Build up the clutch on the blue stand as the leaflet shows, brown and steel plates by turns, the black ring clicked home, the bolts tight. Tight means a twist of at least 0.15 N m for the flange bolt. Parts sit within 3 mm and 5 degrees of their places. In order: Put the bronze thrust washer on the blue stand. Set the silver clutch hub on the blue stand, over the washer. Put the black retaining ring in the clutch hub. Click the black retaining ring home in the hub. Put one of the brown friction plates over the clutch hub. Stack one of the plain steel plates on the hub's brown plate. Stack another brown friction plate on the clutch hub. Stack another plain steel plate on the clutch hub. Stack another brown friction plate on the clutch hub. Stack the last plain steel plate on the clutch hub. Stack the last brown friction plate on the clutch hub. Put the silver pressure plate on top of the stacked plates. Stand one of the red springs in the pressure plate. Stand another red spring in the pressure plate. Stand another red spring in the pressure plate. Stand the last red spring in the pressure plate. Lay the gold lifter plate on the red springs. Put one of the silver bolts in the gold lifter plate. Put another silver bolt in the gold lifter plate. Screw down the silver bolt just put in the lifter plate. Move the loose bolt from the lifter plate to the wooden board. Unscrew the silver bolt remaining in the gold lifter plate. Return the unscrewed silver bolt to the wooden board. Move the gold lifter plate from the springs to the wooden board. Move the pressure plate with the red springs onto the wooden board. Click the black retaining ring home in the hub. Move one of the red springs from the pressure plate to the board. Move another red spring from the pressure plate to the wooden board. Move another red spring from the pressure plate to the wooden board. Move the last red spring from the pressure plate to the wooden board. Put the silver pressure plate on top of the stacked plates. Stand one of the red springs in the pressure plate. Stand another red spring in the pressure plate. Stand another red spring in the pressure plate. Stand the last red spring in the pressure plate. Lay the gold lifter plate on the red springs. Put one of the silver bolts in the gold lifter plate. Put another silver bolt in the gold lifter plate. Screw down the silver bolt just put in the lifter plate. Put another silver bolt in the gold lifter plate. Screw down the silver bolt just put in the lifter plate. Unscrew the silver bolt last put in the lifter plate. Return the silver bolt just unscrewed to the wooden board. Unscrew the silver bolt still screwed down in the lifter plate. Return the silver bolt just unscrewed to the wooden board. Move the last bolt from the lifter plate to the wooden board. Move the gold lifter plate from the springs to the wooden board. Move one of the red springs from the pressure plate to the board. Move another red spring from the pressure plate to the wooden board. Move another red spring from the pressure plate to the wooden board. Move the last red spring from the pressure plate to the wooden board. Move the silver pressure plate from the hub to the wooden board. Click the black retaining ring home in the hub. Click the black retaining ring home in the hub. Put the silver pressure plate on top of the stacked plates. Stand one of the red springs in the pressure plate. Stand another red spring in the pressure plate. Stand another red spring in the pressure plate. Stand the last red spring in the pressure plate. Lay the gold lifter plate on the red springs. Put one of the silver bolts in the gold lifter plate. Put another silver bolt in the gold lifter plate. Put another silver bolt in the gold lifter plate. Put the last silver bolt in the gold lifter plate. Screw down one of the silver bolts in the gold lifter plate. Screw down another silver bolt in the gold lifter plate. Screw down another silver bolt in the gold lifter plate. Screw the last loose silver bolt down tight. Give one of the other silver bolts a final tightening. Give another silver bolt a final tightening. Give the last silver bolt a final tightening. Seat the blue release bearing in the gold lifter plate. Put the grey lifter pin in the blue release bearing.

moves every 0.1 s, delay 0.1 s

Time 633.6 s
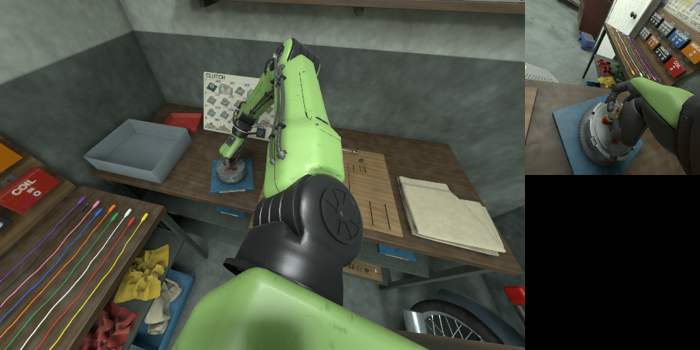C552 R473642372500600499424500435000t509535606i527556609m507544574r490541567e521541355 E434552

Rt509497500i491503500
Rt507499500i494500500
Rt504503499i498496499
Rt501506498i500492498
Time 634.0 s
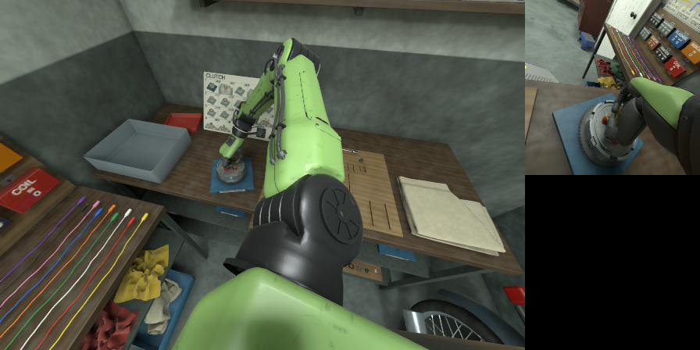C552 R473642372500600499424500435005t518532606i519559609m507544574r490541567e521541355 E434552

Rt500508498i501491498
Rt499506499i501493498
Rt498506498
hold
Rt498507497i502493497
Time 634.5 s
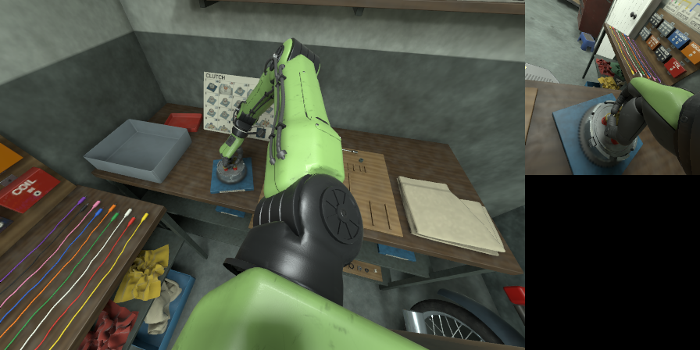C552 R473642373500600499424500435000t518534607i519555609m507544574r490541567e521541355 E434552

Rt498507497i503493497
Rt498508497
Rt498508497
Rt498508497i500493496
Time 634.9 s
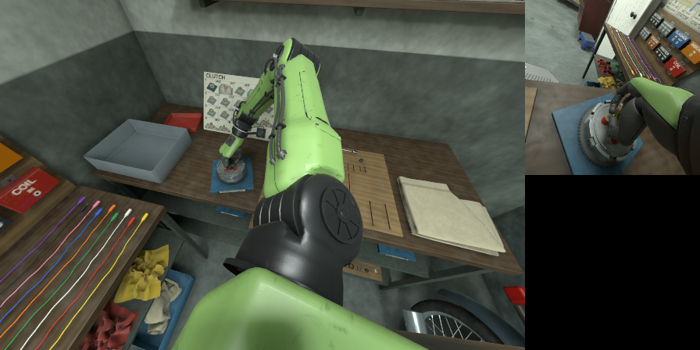C552 R473642373500600499424500435000t515535607i522555609m507544574r490541567e521541355 E434552

Rt499508497i500492496
Rt496501499i503499499
Rt494499499i503502499
Rt496498499i503504500
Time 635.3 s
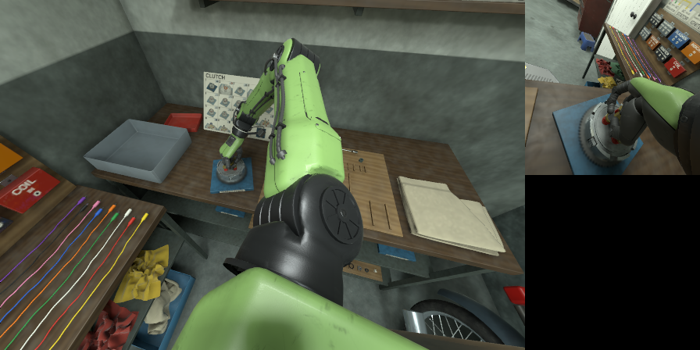C552 R473642373500600499424500435000t511537607i526552609m507544574r490541567e521541355 E434552

Rt501497500i500505501
Rt506497500i495505500
Rt509497500i491504500
Rt508498500i492501500
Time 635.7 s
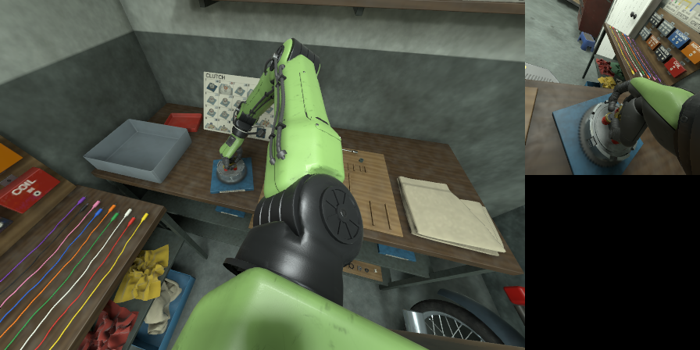C552 R473642372500600499424500435003t512534606i524559609m507544574r490541567e521541355 E434552

Rt505501499i496498499
Rt502504499i500493498
Rt500507498i501491497
Rt499506499i501492498
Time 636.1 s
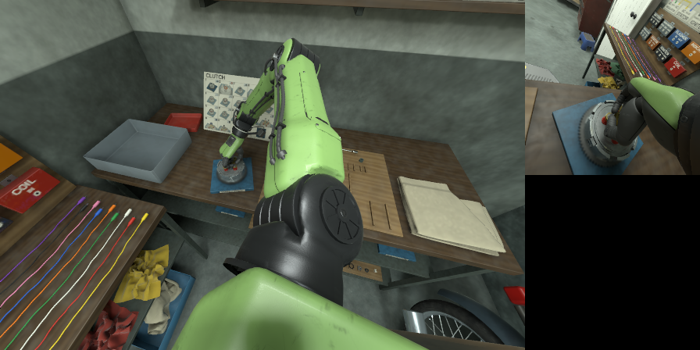C552 R473642372500600499424500435001t519534606i519556608m507544574r490541567e521541355 E434552

hold
Rt499506498
hold
Rt499507497i502494497
Rt498507497
hold
